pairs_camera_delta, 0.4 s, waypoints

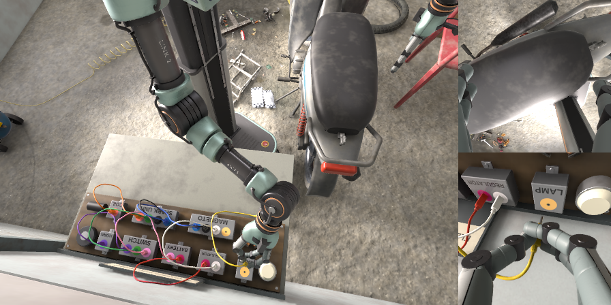R 47 293 661, -29 80 53, 95 28 10, 0, tips 0 -7 143, 12 -3 142, -12 12 147. L 559 -314 758, 9 39 91, -64 72 -24, 126, tips 0 75 145, 12 -74 147, -12 -74 147. Base. Camera 844, -10 -39 -91

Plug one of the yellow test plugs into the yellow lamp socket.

R: position x=-3 y=+34 z=+18 rotation rx=-1.8 ry=+1.9 rz=+1.5 thumb thumb_x=+0 thumb_y=+19 thumb_z=-11 index index_x=+0 index_y=-10 index_z=-6 middle middle_x=+0 middle_y=-25 middle_z=-13 | L: position x=-1 y=-1 z=+0 rotation rx=-0.1 ry=+0.0 rz=+0.0 | base forward=+0 left=+0 turn_left=+0.0
